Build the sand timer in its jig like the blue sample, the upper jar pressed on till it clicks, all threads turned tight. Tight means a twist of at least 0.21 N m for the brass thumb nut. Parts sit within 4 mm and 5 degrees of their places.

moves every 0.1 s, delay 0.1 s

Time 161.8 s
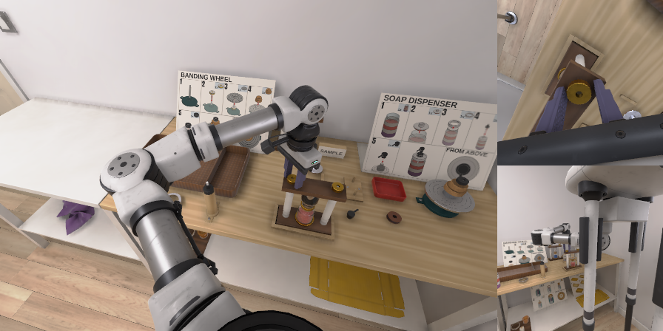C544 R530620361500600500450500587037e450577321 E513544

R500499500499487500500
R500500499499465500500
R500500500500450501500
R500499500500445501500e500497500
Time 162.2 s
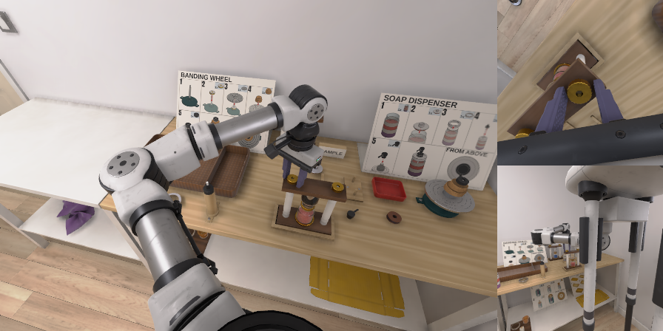C544 R530620361500600500424500564037e450577321 E513544

R500499500500444500500
R500500500499443500500
R500500500499443500500
R500500500500444501500
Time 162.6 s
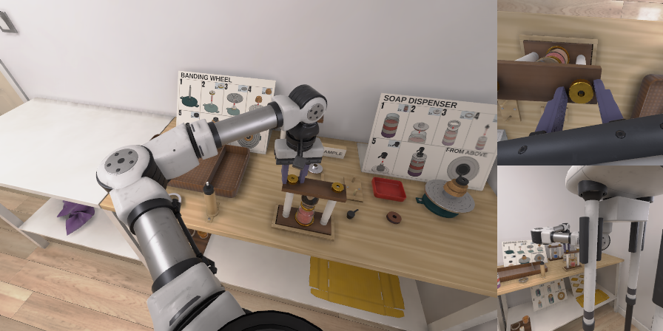C544 R530620361501600499401501485037e449575321 E513544

R500500500500444501500
R500500500500444500500
R500499500499444500500
R500499500499444501500e499495499
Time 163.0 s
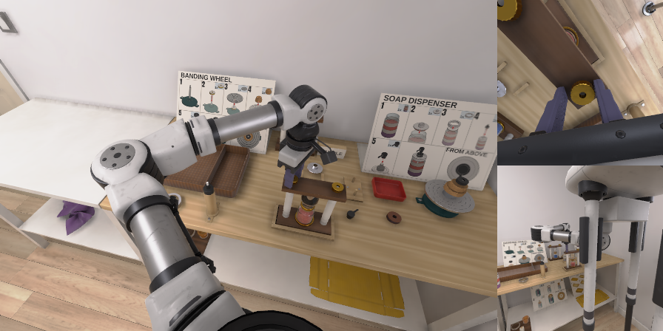C544 R530620361501600500446500416037e449572321 E513544

R500500500499444501500
R500501500500444501500
R500500500500444501500
R500500500500444500500
